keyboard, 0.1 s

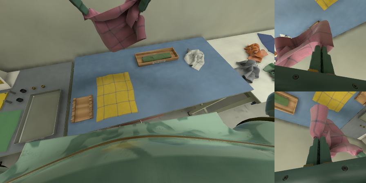R 20 132 392, -40 86 30, -58 2 -81, 3. L -177 137 381, 32 87 37, -75 0 66, 2. Base. Camera 1471, 0 88 47, 100 0 0

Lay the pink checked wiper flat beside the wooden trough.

R> x3 L> x1 B -1 -22 0.2
